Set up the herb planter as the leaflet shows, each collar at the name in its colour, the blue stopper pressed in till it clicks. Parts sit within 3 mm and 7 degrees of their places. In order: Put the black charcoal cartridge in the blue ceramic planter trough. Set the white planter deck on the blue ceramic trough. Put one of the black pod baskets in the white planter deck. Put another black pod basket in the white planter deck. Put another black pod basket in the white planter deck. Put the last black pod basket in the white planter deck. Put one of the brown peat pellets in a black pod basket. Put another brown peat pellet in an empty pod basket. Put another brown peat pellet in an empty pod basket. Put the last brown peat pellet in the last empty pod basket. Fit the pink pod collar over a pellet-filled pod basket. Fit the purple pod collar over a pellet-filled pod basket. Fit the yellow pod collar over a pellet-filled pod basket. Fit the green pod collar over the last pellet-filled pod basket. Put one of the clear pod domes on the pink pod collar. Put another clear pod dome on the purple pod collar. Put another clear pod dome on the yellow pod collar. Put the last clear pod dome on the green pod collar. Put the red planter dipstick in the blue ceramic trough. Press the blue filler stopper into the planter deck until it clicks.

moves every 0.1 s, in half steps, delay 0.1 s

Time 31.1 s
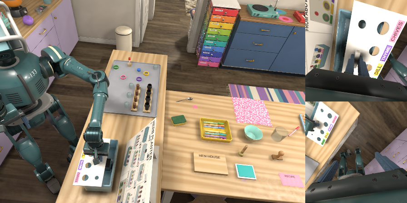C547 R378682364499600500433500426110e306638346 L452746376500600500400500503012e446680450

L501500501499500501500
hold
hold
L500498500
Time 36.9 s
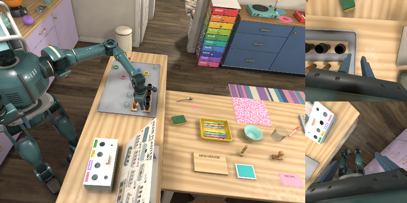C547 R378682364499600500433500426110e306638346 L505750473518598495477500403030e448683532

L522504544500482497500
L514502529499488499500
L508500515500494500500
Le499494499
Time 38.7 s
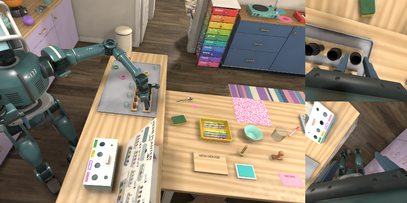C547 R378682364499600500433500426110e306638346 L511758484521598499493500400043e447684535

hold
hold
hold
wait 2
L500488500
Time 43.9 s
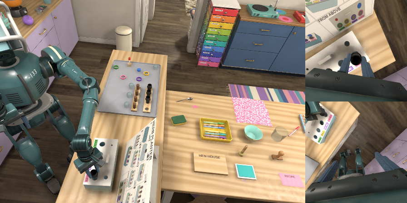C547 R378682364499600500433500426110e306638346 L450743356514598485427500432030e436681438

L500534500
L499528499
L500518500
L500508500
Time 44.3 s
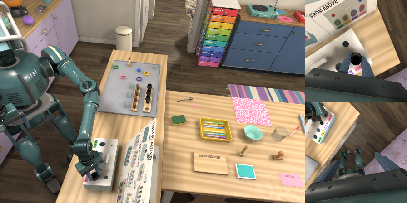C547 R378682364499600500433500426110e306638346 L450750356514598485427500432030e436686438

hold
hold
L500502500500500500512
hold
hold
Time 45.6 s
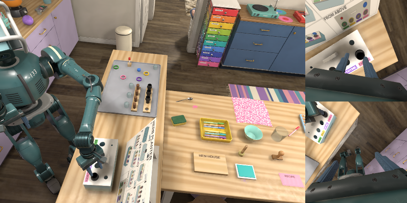C547 R378682364500600500433500426110e306638346 L453741361514598486430500429042e441680443

L541496597503480503500
L544498597503480503500
L544500600504480504500
L544502600503480506500
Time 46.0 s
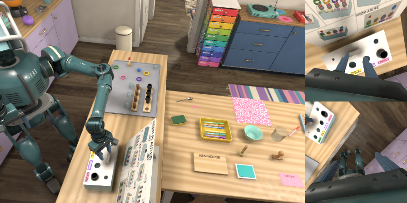C547 R378682364499600500433500426110e306638346 L463740385514599490442500419042e454675467

L542504599502480504500
L542508596503482503500
L542508596504480504500
L541508597503480506500
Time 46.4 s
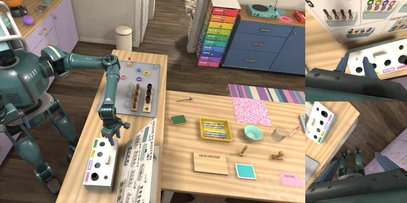C547 R378682364500600500433500426110e306638346 L472741406512599494455500411042e458676486

L542510599502480504500e502498581
L542510599503480503500
L542508596502482504500
L542510596502482504500
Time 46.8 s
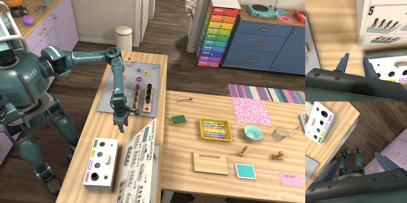C547 R378682364500600500433500426110e306638346 L480743426510599496467500405042e458676500

L541510597502480504500
L541508597502480504500
L542508596502480504500
L542510596502480504500
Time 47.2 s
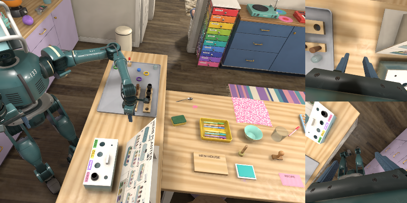C547 R378682364500600500433500426110e306638346 L490745450507600498483499401042e454679519

L542510596502480504500
L542508596502480504500
L542508596500482503500
L542510596500482503500
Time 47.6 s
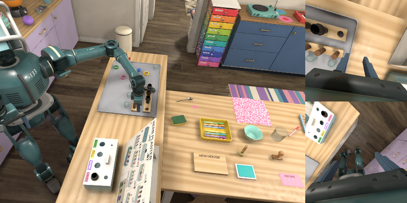C547 R378682364500600500433500426110e306638346 L498747468504600499497500400042e451681527

L541510595500480503500e484502526
L538510589500482503500e490502520
L533510576500484503500e492502512
L527510560501488501500
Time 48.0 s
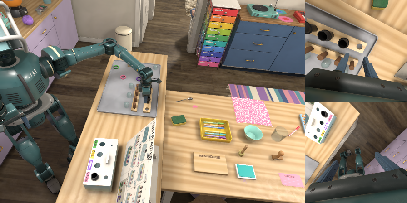C547 R378682364500600500433500426110e306638346 L508749491501600499512499401042e447683535

L520506540501492501500
L512502525500494500500
L505500510
L500500503
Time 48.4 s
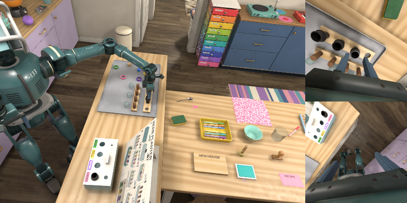C547 R378682364499600500433500426110e306638346 L511751499500600500518500402042e447683535

hold
hold
hold
L500518500501500501500
L499536501
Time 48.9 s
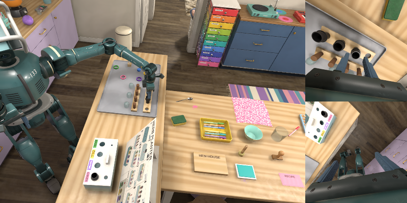C547 R378682364499600500433500426110e306638346 L511751500500600500518500402042e446683535

L499538501
L500530500
L499516499
hold
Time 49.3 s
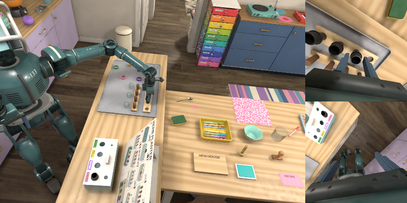C547 R378682364499600500433500426110e306638346 L511758500499600500518500402042e447684534

hold
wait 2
L500500500500498500484
hold
L500500500500500500500
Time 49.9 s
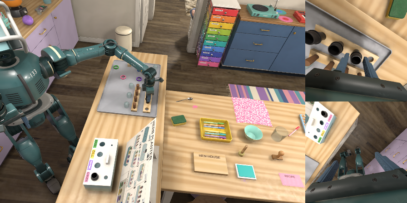C547 R378682364499600500433500426110e306638346 L511758500500600500519500402042e447685534

hold
hold
hold
L500490500
L500470500
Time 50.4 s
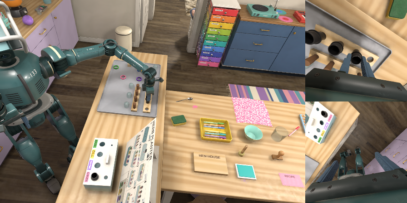C547 R378682364499600500433500426110e306638346 L511758500499600500519500402030e447685534

L495454490500502500500
L488448475500506500500
L477448454500512500500
L463446434500516500500
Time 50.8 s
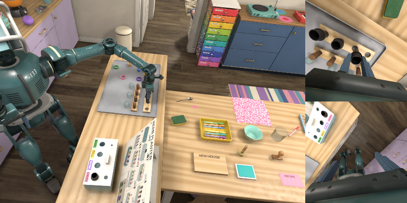C547 R378682364499600500433500426110e306638346 L509748496500600500516500401030e446683535

L454450420501518501500
L450460416501518501500
L445472412499520501500
L442482412499522501500e514484472
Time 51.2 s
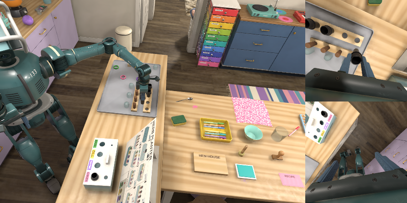C547 R378682364499600500433500426110e306638346 L499739478500600501502501400030e448681532

L440488412500522503500e516482468
L440490412500522500500e519482458
L440492412500522500500
L441490410499520501500
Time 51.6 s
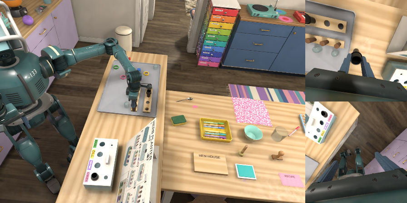C547 R378682364499600500433500426110e306638346 L486736459500600501485501401030e452677523

L441488410499520501500
L441490410499522501500
L442490409499522501500
L445490409500522500500
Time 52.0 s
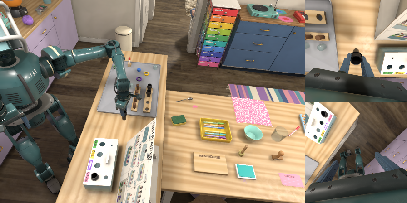C547 R378682364499600500433500426110e306638346 L475734441499600501471500404030e456675513

L447488407500522500500e509482416
L448490406500520500500e503480414
L452490404499520501500
L456490403499522501500
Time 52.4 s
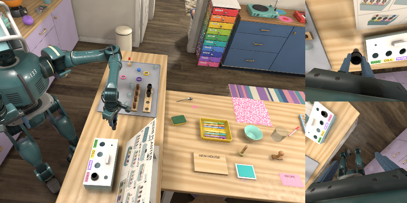C547 R378682364499600500433500426110e306638346 L463731420500600501456501410030e458671494

L463490401500522500500
L466490398500522500500
L470498399499520501500
L476510399497520500500
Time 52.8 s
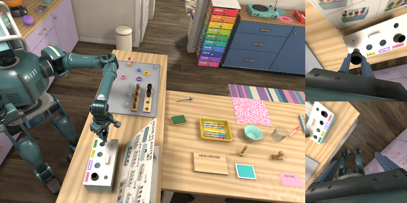C547 R378682364499600500433500426110e306638346 L454729396499600502440501420030e453671467

L483520406499520499500
L490528420499516499500
L496528436499512499500
L501524457499508499500
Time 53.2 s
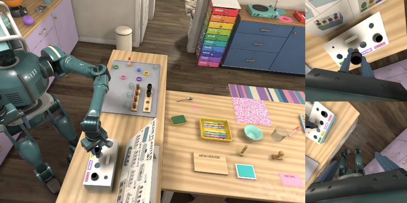C547 R378682364499600500433500426110e306638346 L450734376499600502430501429030e445676449

L502514474499506499500
L501506490
hold
hold
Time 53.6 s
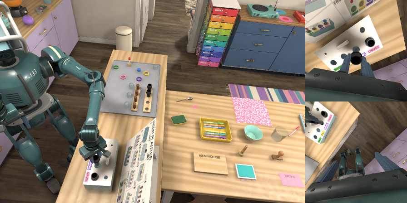C547 R378682364499600500433500426110e306638346 L450736372500600501427501431030e442677445

hold
hold
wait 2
L500506500
L500514500
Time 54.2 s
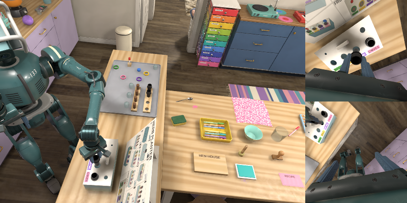C547 R378682364499600500433500426110e306638346 L450737372500600501427501431030e442677445

L500516500
L500512500
L500514500
L500518500
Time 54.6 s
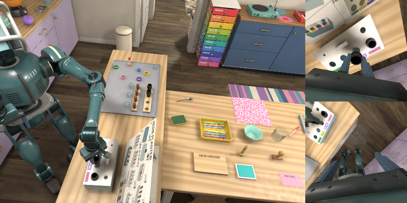C547 R378682364499600500433500426110e306638346 L450739372500600501427501431030e442678445

L500526500
L500532500
L500536500
L500534500
